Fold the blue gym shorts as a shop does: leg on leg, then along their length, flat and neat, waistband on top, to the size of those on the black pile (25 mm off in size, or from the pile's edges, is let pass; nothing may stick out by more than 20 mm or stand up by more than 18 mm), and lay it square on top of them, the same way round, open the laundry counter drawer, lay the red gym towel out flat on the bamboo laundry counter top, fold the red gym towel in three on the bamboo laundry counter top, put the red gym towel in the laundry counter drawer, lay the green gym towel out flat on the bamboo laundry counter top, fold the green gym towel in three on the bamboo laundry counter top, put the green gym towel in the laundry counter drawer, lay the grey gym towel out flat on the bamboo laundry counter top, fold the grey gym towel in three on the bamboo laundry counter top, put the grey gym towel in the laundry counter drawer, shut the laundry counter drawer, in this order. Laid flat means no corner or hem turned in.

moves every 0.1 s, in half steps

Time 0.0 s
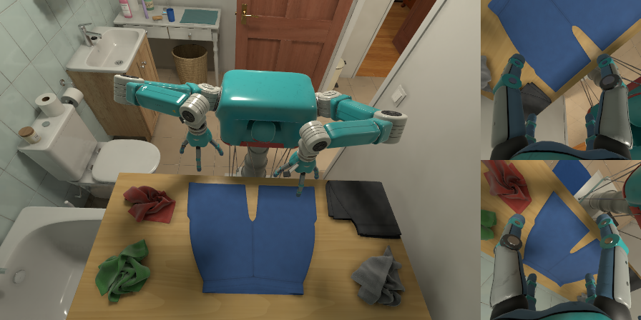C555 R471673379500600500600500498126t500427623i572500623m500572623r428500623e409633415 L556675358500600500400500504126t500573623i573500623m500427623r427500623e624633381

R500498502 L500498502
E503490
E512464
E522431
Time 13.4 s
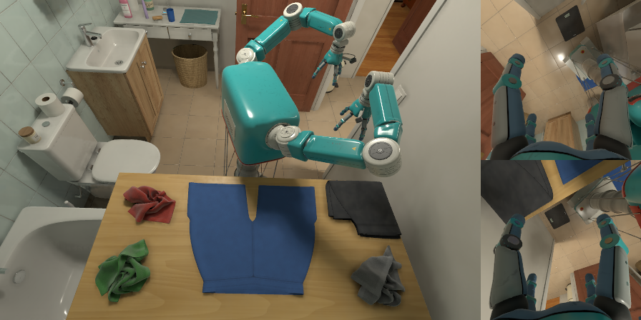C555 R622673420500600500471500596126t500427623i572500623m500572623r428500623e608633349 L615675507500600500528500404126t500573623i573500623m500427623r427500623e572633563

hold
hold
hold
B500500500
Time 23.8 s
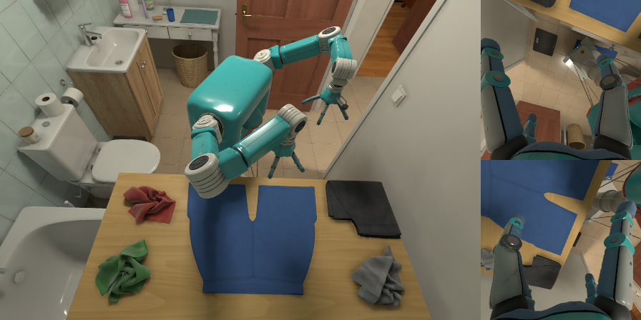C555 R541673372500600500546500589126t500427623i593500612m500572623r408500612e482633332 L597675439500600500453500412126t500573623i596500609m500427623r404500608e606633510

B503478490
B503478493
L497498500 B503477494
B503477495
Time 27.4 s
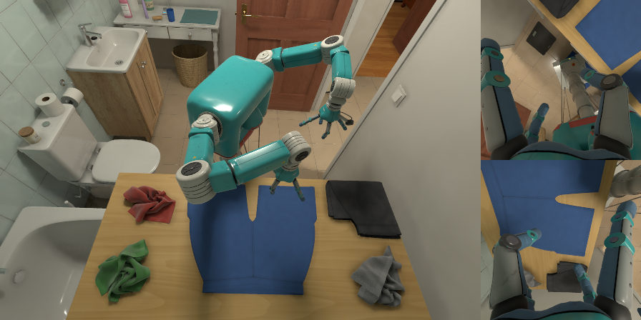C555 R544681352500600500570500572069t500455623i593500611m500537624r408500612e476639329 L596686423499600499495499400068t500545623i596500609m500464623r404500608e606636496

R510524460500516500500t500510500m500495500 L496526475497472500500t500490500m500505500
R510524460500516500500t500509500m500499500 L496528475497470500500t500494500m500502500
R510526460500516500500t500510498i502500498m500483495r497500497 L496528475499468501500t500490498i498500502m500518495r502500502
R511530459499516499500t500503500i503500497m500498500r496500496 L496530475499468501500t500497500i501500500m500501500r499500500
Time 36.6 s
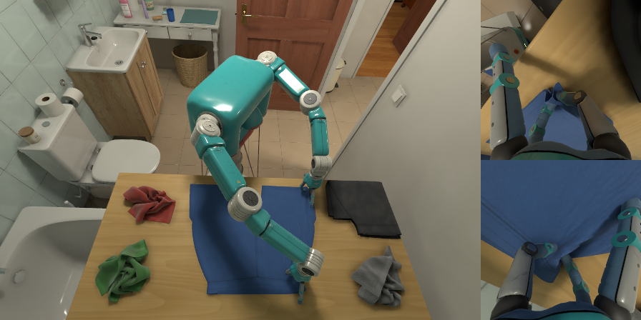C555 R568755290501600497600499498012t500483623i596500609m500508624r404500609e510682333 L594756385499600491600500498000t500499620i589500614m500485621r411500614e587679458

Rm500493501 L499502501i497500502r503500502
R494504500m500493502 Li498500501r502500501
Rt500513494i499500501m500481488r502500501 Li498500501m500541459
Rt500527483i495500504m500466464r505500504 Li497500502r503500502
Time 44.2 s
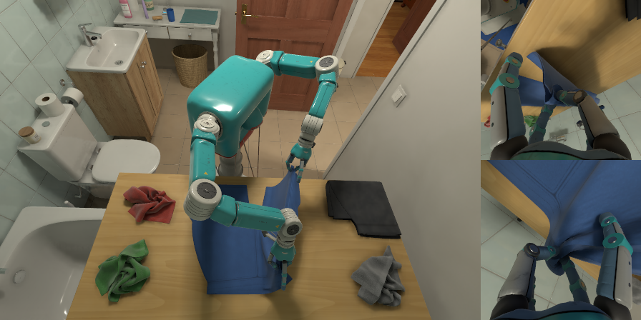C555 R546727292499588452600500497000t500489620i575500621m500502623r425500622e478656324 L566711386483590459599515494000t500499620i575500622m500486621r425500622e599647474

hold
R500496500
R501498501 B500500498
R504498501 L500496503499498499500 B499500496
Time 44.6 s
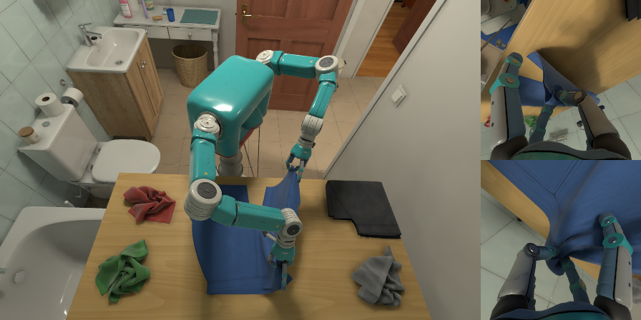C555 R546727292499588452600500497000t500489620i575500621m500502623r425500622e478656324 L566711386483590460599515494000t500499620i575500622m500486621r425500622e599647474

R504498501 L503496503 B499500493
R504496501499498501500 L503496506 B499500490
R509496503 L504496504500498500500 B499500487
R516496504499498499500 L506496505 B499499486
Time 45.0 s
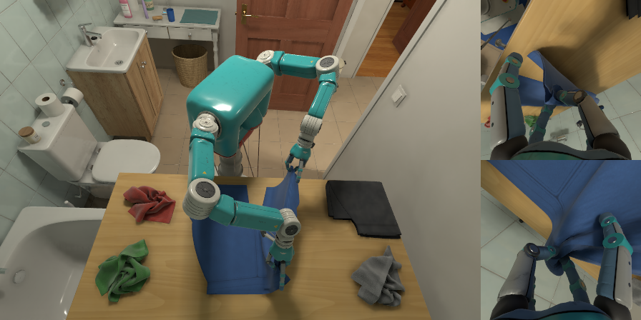C555 R544727291498587451600501496000t500489620i575500621m500502623r425500622e476656325 L565711385483590459599515493000t500499620i575500622m500486621r425500622e599646473

R521496503499496499500 L512496508500496500500 B499499485
R529498504500496500500 L515498510500496500500 B498498484
R534498506500494500500 L515498510500494500500 B498497482
R537496505500494500500 L517496511500494500500 B498497480
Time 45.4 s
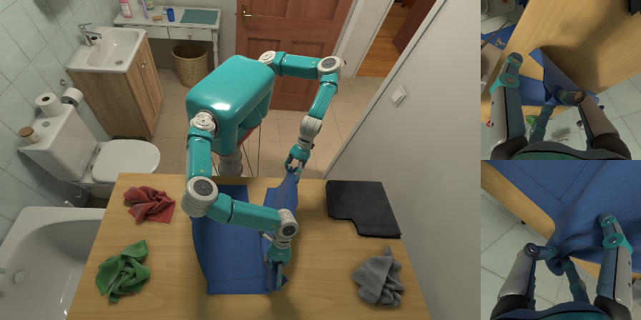C555 R542727291497587451600500495000t500489620i575500622m500502623r425500622e475657327 L564711385483590460598515492000t500499620i575500622m500486621r425500622e601646472

R540496504500494500500 L518496512500494500500 B497496479
R543498506500494500500 L522498515500494500500 B497495478
R544496509498492499500 L521496516500492500500 B497494475
R545498506498492499500e541504506 L522496514500492500500 B497493475
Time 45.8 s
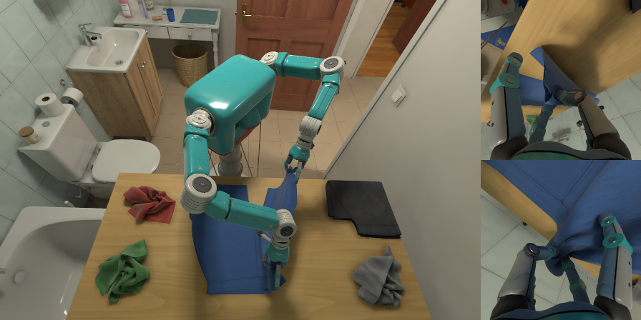C555 R541727291497587452600500494000t500489620i575500622m500502623r425500622e474658331 L564711384483590460598515491000t500499620i575500622m500486621r425500622e603645470

R550498506500492500500e546500508 L522496514500492500500 B498493473
R549496507500492500500e543502508 L523496516500492500500 B498492471
R550496507500492500500e543508507 L524498514500492500500 B498491472
R556498510500492500500 L525496516500492500500 B498490472
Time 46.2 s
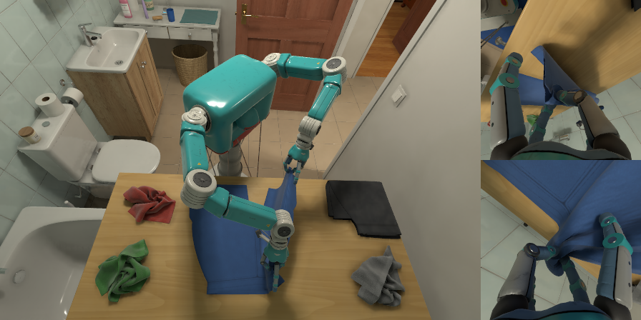C555 R539727290497588452600500493000t500489620i575500622m500502623r425500622e473659335 L563711384482590460598515490000t500499620i575500622m500486621r425500622e605644468

R556496509498492499500 L524496517500492500500 B498489473
R558496509498490499500 L528496519500490500500 B498488473
R555496508500490500500 L526496519500490500500 B498487473
R553498508500492500500 L524496518500492500500 B498486474
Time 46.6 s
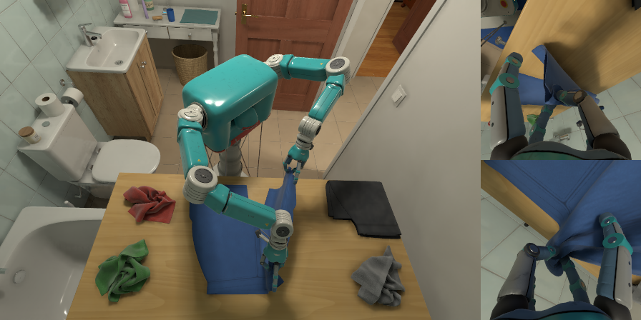C555 R539727290497588452600500493000t500489620i575500622m500502623r425500622e474662340 L563711384482590460598515490000t500499620i575500622m500486621r425500622e608642466

R552498509498492499500 L525498517500492500500 B498485475
R552498508498492499500 L523498516500492500500 B498484477
R551496509500492500500 L523496518500492500500 B498483478
R547496509500492500500 L521496516498492499500 B498482479
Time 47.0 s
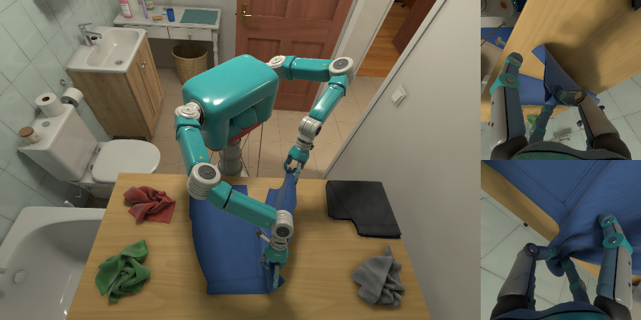C555 R540727290497588452600500493000t500489620i575500622m500502623r425500622e476665345 L563711384482590460598515490000t500499620i575500622m500486621r425500622e610641464

R542496508500492500500 L519496515498492499500 B498481481
R540498508500492500500 L518496514500494500500 B498480483
R538498507498494499500 L516496513500494500500 B498479485
R532496506498494499500 L514496512500494500500 B498479487
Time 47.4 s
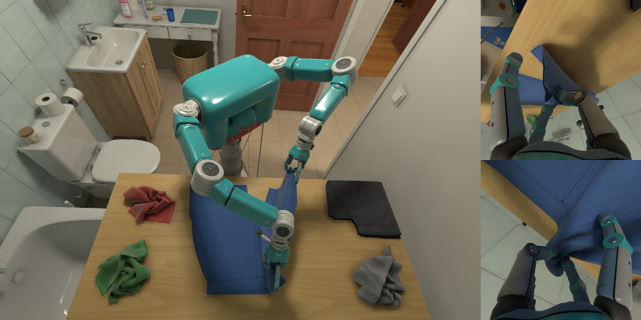C555 R541727290497588452600500494000t500489620i575500622m500502623r425500622e479667350 L564711384482590459598515491000t500499620i575500622m500486621r425500622e612640463

R528496507 L513496511500494500500 B498478489
R524496505500496500500 L509496510 B499478491
R519496505 L507498509500498500500 B499477494
R516498504498496499500 L507498509500496500500
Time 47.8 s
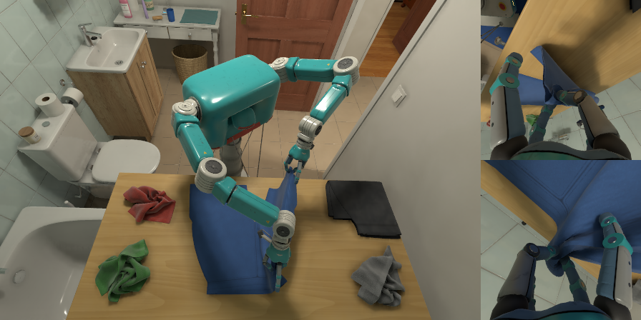C555 R542727290497588452600500495000t500489620i575500622m500502623r425500622e481668353 L564711384483590459598515491000t500499620i575500622m500486621r425500622e614639462

R517496506 L507496509500496500500
R513496505500498500500 L506496506
R508498503
hold
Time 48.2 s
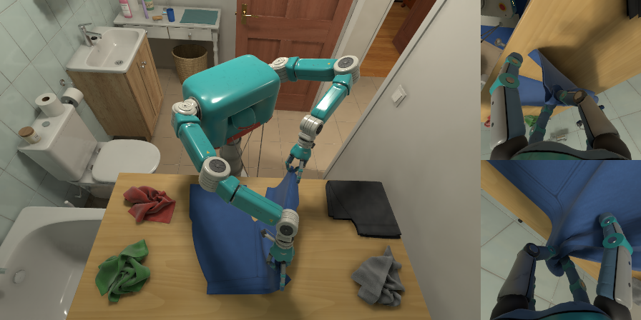C555 R545727291499588452600500497000t500489620i575500622m500502623r425500622e484669354 L566711385483590459599515493000t500499620i575500622m500486621r425500622e614639463

L499496504
R499496502
hold
hold
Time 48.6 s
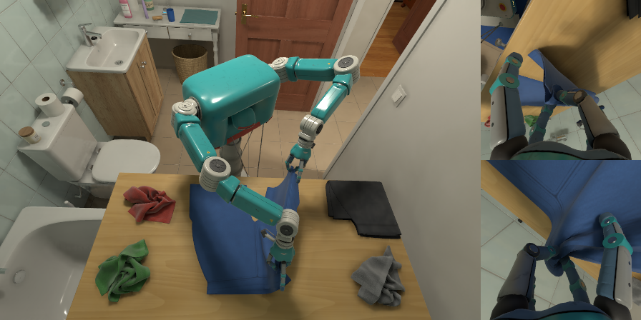C555 R545727291499588452600500497000t500489620i575500622m500502623r425500622e484669354 L566711385483590459599515493000t500499620i575500622m500486621r425500622e615639464

hold
B500500500
hold
hold
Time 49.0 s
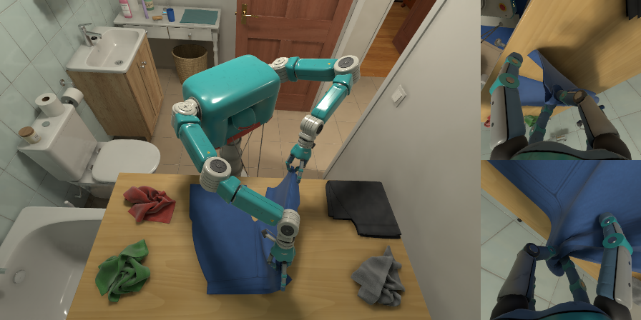C555 R546727291499588452600500497000t500489620i575500622m500502623r425500622e485669354 L566711385483590459599515493000t500499620i575500622m500486621r425500622e615639463

R497496503 L497496501
hold
hold
hold
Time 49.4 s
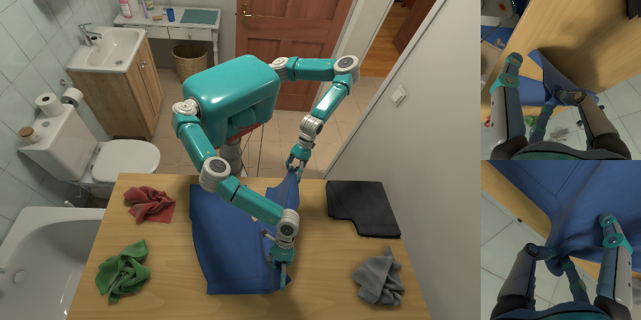C555 R546727291499588452600500497000t500489620i575500622m500502623r425500622e484669354 L566711385483590459599515493000t500499620i575500622m500486621r425500622e615639463

hold
R497496501
hold
hold
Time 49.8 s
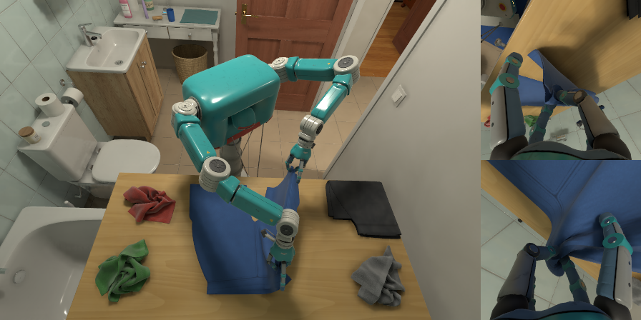C555 R546727291499588452600500497000t500489620i575500622m500502623r425500622e484669354 L566711385483590459599515493000t500499620i575500622m500486621r425500622e614639463

hold
hold
R499496502
hold
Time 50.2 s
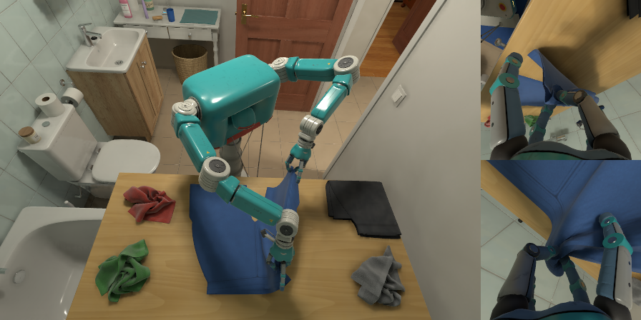C555 R545727291499588452600500497000t500489620i575500622m500502623r425500622e484669354 L565711385483590459599515493000t500499620i575500622m500486621r425500622e614639463

R499496502 L497494503
R489492502 L488488504504500501500
R476486502500500500500 L475480504506500500500
R470484502502500501500 L468476501508502501500
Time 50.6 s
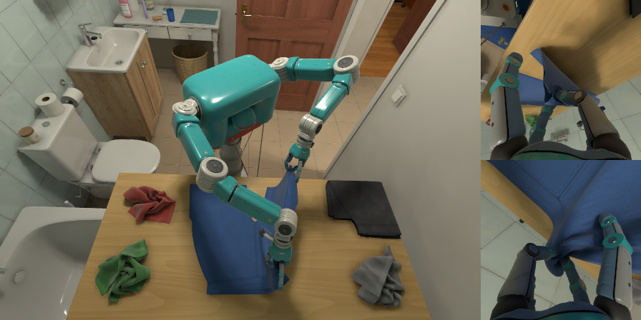C555 R543726291498588452600500497000t500489620i575500622m500502623r425500622e481668353 L563709386483591462599516493000t500499620i575500622m500486621r425500622e613638462

R467484503503500499500 L466474500510502502500
R467484503 L463474502510500502500
R465484502502500501500 L459472502510500502500
R463486502 L454474503511502504500
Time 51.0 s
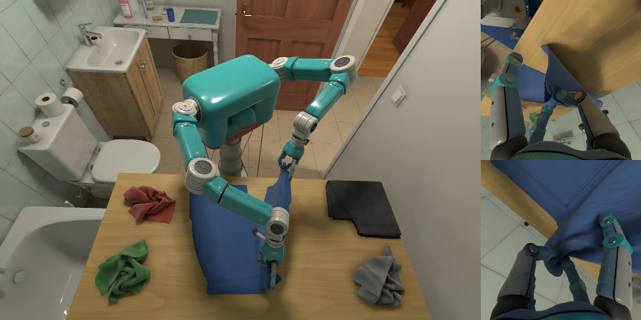C555 R536723292499588453600500497000t500489620i575500622m500502623r425500622e472665350 L555704386482593469598517494000t500499620i575500622m500486621r425500622e608636458

R463488502503500499500 L454478503512502502500
R463492502 L453480500510500502500
R463494502502500501500 L449484501511500500500
R465496502502500501500 L448486502511502500500
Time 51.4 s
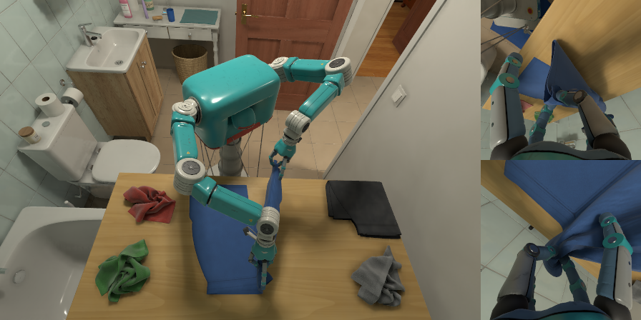C555 R528722292499589455600500497000t500489620i575500622m500502623r425500622e464663347 L545701386480595477598519495000t500499620i575500622m500486621r425500622e601635453

R467498503 L451486501511502500500
R468498501502500501500 L449488501511500498500
R468498501 L449488501510500497500
R470500502503500499500 L451490499507500498500
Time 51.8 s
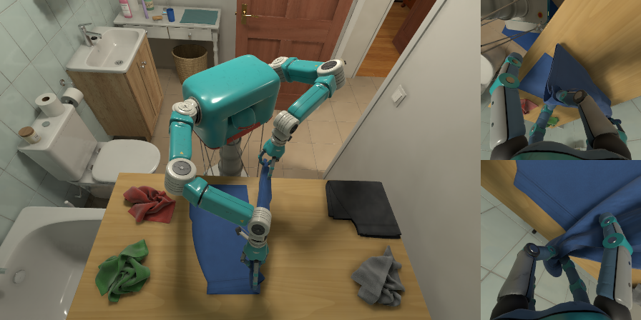C555 R521722292499590456600500497000t500489620i575500622m500502623r425500622e457662347 L534698386482597486598518496000t500499620i575500622m500486621r425500622e592634447

R474500501 L453492500509500499500
R477502500502500501500 L455492501510502497500
R477502500e483494500 L458494499507502498500
R478502501e487492500 L462494499507500498500
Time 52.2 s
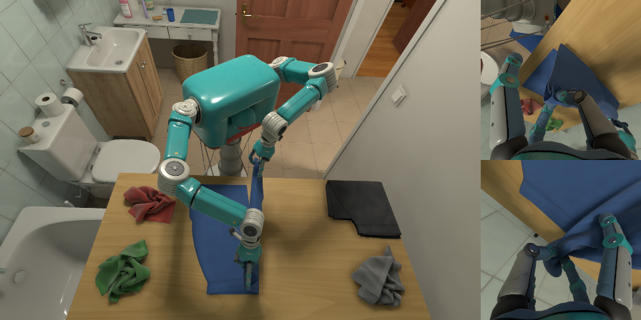C555 R516723292499591458600500498000t500489620i575500622m500502623r425500622e452661346 L524698385483598492599517496000t500499620i575500622m500486621r425500622e583634442

R485500501500502500500 L468496501
R491500501 L480496501503500499500
hold
hold
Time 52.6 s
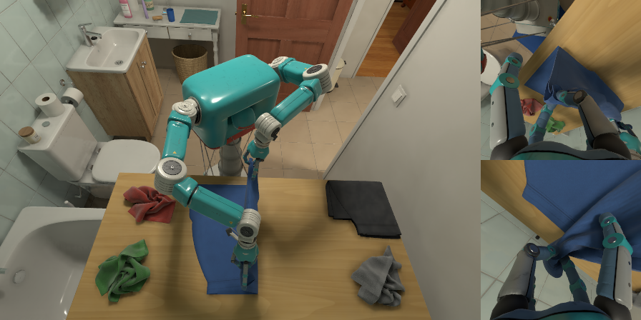C555 R514724292499591458600500497000t500489620i575500622m500502623r425500622e450661346 L520697385484599495599516497000t500499620i575500622m500486621r425500622e578635440

R499496502500500500500
hold
hold
hold
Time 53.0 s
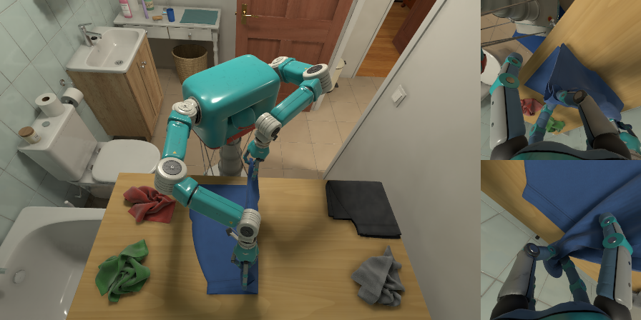C555 R514724292499591458600500497000t500489620i575500622m500502623r425500622e450661346 L520697385484599494599516497000t500499620i575500622m500486621r425500622e578635440

hold
hold
hold
hold
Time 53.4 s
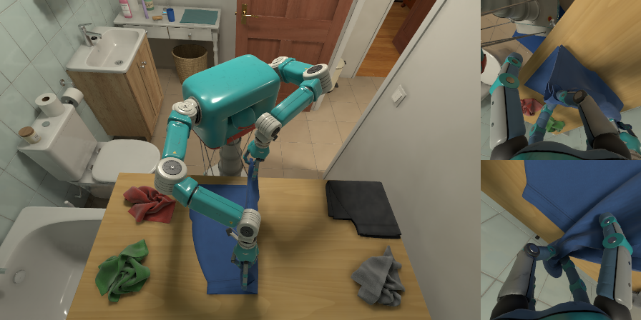C555 R514724292499591458600500497000t500489620i575500622m500502623r425500622e450661346 L520697385484599494599516497000t500499620i575500622m500486621r425500622e578635440

hold
hold
hold
hold
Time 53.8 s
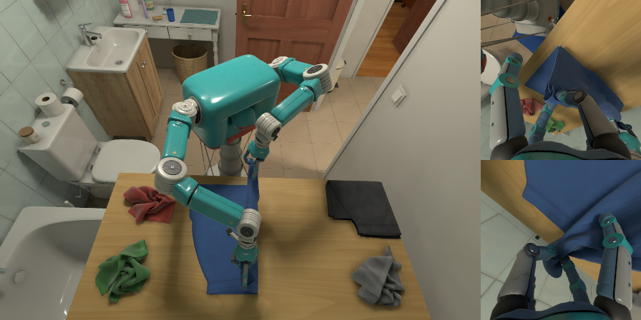C555 R514724292499591458600500497000t500489620i575500622m500502623r425500622e450661346 L520697385484599494599516497000t500499620i575500622m500486621r425500622e578635440

hold
hold
hold
hold
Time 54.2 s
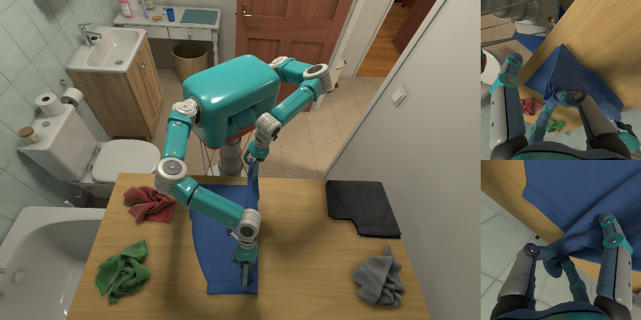C555 R514724292499591458600500497000t500489620i575500622m500502623r425500622e450661346 L520697385484599494599516497000t500499620i575500622m500486621r425500622e578635440

hold
hold
hold
hold
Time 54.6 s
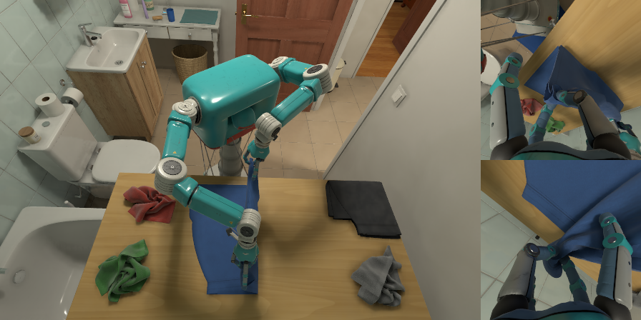C555 R514724292499591458600500497000t500489620i575500622m500502623r425500622e450661346 L520697385484599494599516497000t500499620i575500622m500486621r425500622e578635440

hold
hold
R500498500
R504498501 L501498503 B500500498
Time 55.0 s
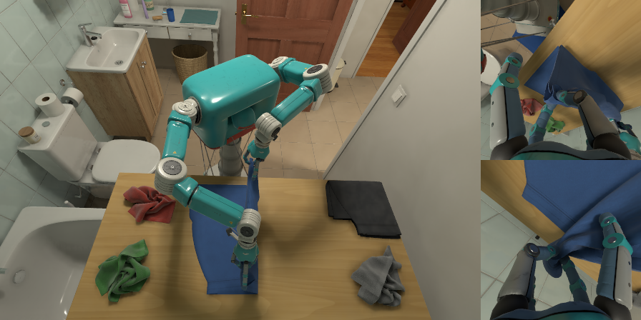C555 R514724292499591458600500497000t500489620i575500622m500502623r425500622e450661346 L520697385484599494599516497000t500499620i575500622m500486621r425500622e578635440

R508496503500498500500 L503498503 B500500496
R508496503 L505496504 B500500492
R508496503 L502496505500498500500 B500500488
R510496501500498500500 L502496507 B500500485
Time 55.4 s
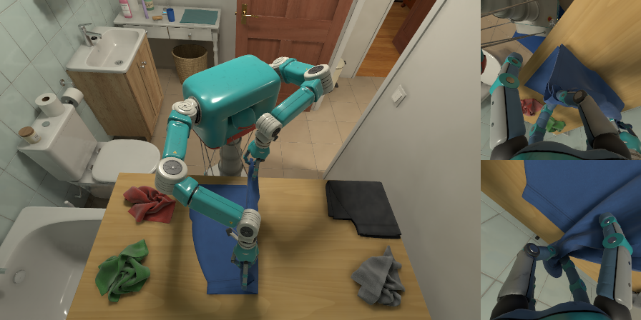C555 R513724292498591458600500496000t500489620i575500622m500502623r425500622e450661347 L520697385484599495599516496000t500499620i575500622m500486621r425500622e579634440

R518496502500496500500 L506496506500496500500 B500499483
R527496503498496499500 L513498504500494500500 B500498481
R533496502498494499500 L515498505500494500500 B500498480
R541498504500494500500 L517496505500494500500 B500497479
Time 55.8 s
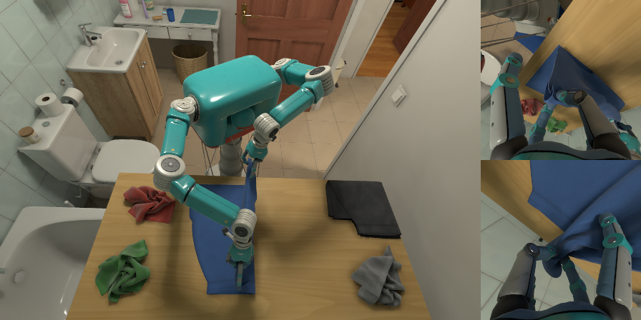C555 R509724292498591458600500495000t500489620i575500622m500502623r425500622e448662350 L518698385484599495599516494000t500499620i575500622m500486621r425500622e580634437

R545498504500494500500 L519496507500494500500 B500496478
R549496503500492500500 L521496508500492500500 B500495478
R549496502500490500500 L521498507500492500500 B500494478
R551498503500490500500 L523498507500490500500 B499493478
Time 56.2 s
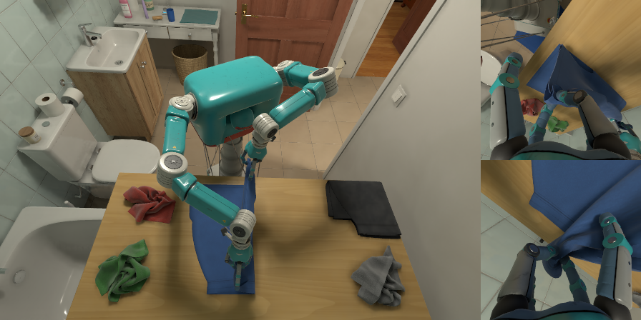C555 R508724291497591458600500494000t500489620i575500622m500502623r425500622e450664354 L517697385484599495598516493000t500499620i575500622m500486621r425500622e582633433

R553498503498492500500 L525496507500490500500 B499492479
R554496504498492500500 L523494508500492500500 B499491479
R548496502500492500500 L521496508500492500500 B498490482
R548498504500492500500 L521498505500492500500 B497489483
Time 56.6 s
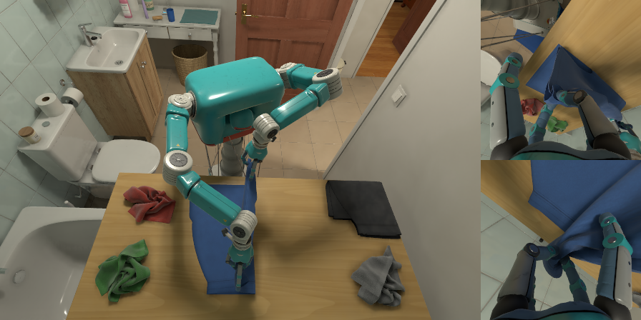C555 R510724291498591458600500494000t500489620i575500622m500502623r425500622e454666358 L518697384484599495599516494000t500499620i575500622m500486621r425500622e585631430

R544496504498492500500 L519496509500492500500 B497488481
R534496505498494500500 L513496508500494500500 B498487483
R530496502500494500500 L511498505500494500500 B498486487
R534498502500494500500 L516498504500494500500 B497485492
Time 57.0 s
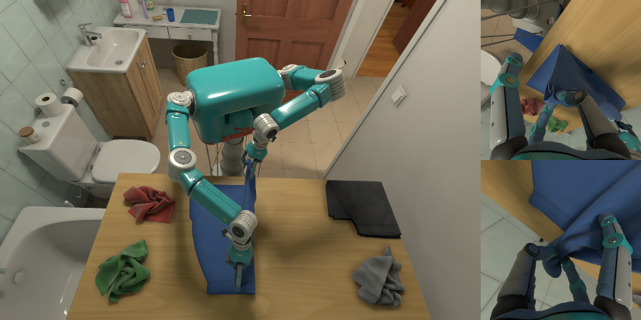C555 R510724291498591458600500495000t500489620i575500622m500502623r425500622e457668362 L518698384484599495599516494000t500499620i575500622m500486621r425500622e586630427

R536496505500496500500 L516496506500494500500 B497485494
R524494504498496500500 L509494507 B497485495
R512496501 L504496504500498500500
R510498501500498500500 L504498502
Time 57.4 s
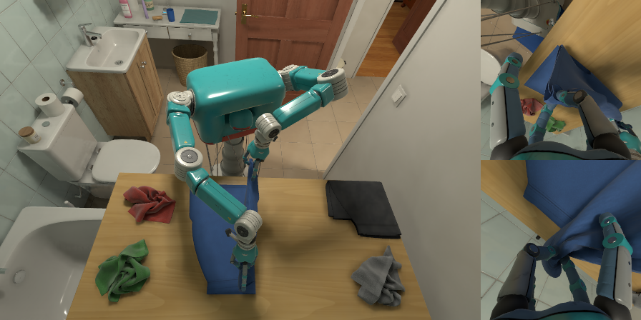C555 R513724291499591458600500497000t500489620i575500622m500502623r425500622e461669363 L520697385484599494599516496000t500499620i575500622m500486621r425500622e588629427

R508498501 L504498502500498500500
R504496502
R502496502 L500496504
hold
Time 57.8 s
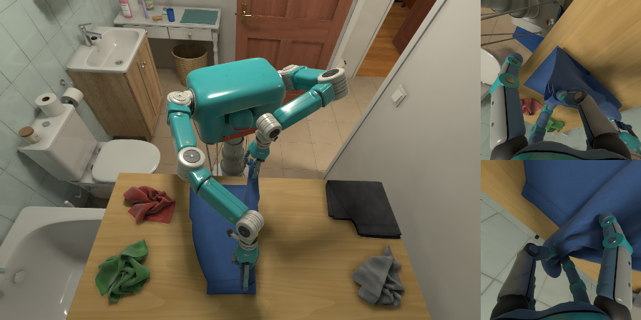C555 R515724291499591458600500497000t500489620i575500622m500502623r425500622e463669364 L520697385484599494599516497000t500499620i575500622m500486621r425500622e588629427

hold
hold
hold
B500500500
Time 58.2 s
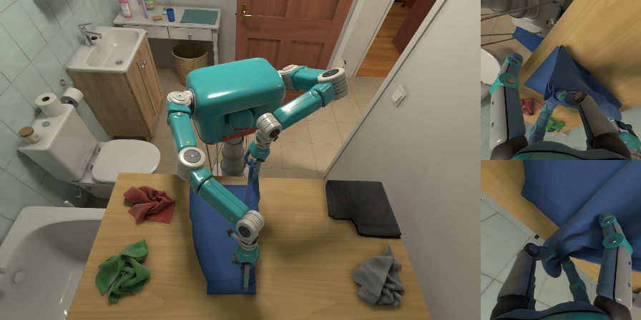C555 R515724291499591458600500497000t500489620i575500622m500502623r425500622e463669364 L520697385484599494599516497000t500499620i575500622m500486621r425500622e588629427

hold
L500498500
hold
hold
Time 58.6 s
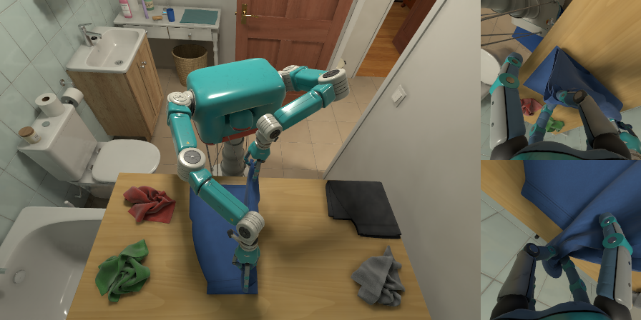C555 R515724291499591458600500497000t500489620i575500622m500502623r425500622e463669364 L521697384484599494599516497000t500499620i575500622m500486621r425500622e589629427

hold
hold
hold
Le496492504
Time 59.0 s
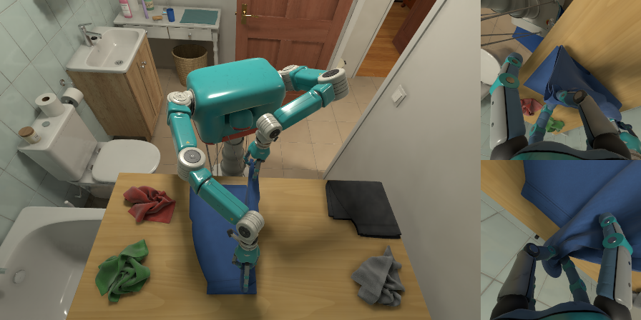C555 R515724291499591458600500497000t500489620i575500622m500502623r425500622e463669364 L521698385484599494599516497000t500499620i575500622m500486621r425500622e588629427

Le487480509
Le483474513
R492498501502500500500 L490496503
R482500504 L478498504502500500500
